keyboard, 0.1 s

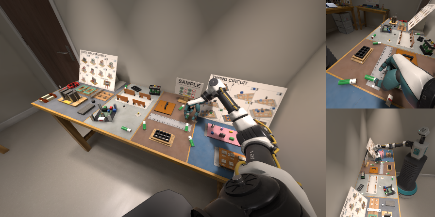R 183 487 462, -16 86 -48, -95 0 31, 14, tips 15 26 124, 16 68 125, 6 44 75, -10 40 66, -21 39 60. Base. Head -30 38. Camera 566, 3 67 74, 100 -4 0

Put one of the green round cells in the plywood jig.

> f6 s2 x5 index 0 -1 0
